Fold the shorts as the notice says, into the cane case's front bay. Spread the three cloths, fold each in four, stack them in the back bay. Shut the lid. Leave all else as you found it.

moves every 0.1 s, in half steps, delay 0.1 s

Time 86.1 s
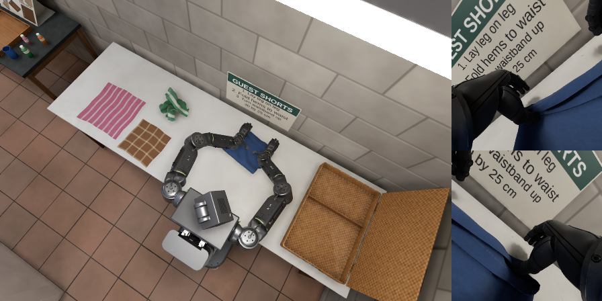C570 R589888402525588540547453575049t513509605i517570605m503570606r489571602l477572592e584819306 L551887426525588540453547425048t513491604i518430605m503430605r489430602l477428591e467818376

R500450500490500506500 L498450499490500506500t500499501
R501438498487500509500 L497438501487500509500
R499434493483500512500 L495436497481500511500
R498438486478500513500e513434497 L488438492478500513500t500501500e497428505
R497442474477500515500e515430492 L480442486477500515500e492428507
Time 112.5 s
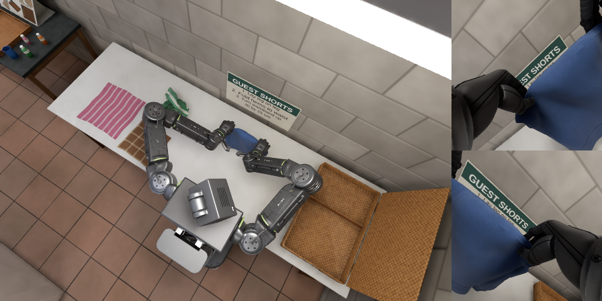C570 R556805368520593531549463579003t518536602i523552605m504550606r489545603l476547592e583725302 L518805391521593531448538424001t516464603i513449605m503451605r489455603l477455591e427748380

Re501478503 L500474496
hold
hold
hold
hold
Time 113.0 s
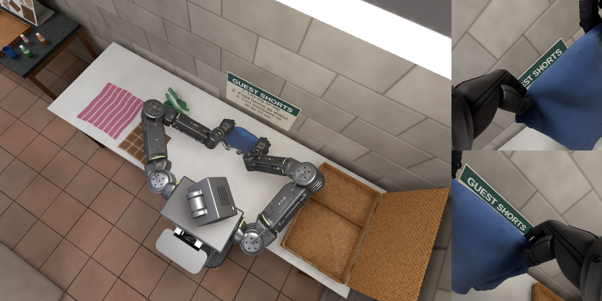C570 R556801368519593531549464579003t518536602i523552605m504550606r489545603l476547592e583720303 L518801391521593531448538424001t516464603i513449605m503451605r489455603l477455591e428743380

hold
hold
hold
hold
B500498499
B498493497
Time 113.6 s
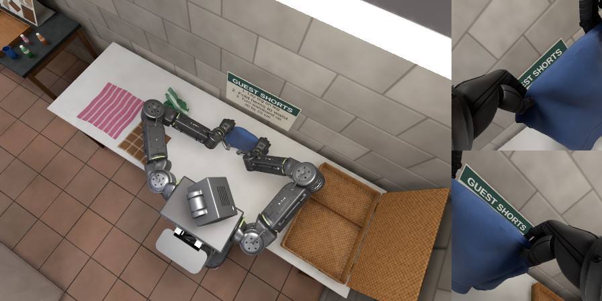C570 R556801368519593531549463579003t518536602i523552605m504550606r489545603l476547592e583720302 L518801391521593531448538424001t516464603i513449605m503451605r489455603l477455591e428743380

B496484493
R504496491 B495475489
B493466485
B491458482
B489451478
